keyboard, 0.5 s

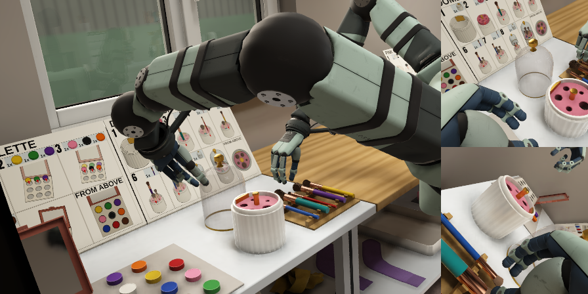R 122 387 991, -12 99 -9, -75 -15 -65, 22, tips 12 22 105, 20 57 105, 5 57 105, -8 33 55. L -72 266 724, 59 80 9, 42 -21 -88, 22, tips 13 -22 105, 20 -57 105, 5 -57 105, -9 -34 56. Base. Camera 469, -3 28 96, 99 12 0

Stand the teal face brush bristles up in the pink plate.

R> a1 f13 w1 L> x1
